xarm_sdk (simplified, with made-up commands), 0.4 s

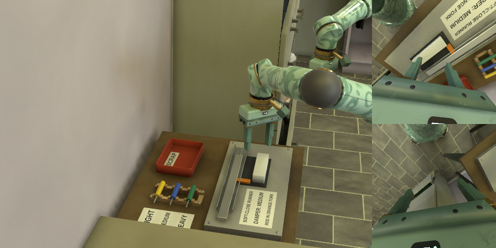R 412 4 149, 0 0 -100, 0 100 0, 110. L 395 383 122, 0 0 -100, 41 91 0, 58. Base. Camera -428 1695 981, 57 -68 -46, -76 -65 2
right.set_servo_cartesian([411.7, 4.3, 149.1, -180.0, -0.1, 180.0])
right.set_gripper_position(850)
left.set_servo_cartesian([395.3, 383.3, 122.2, 179.9, -0.2, 155.8])
left.set_gripper_position(449)
base.move(0.0, 0.0, 0.0)

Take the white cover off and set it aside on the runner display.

left.set_servo_cartesian([391.3, 368.6, 88.7, 179.9, -0.4, 129.8])
base.move(0.1, 0.1, 0.0)
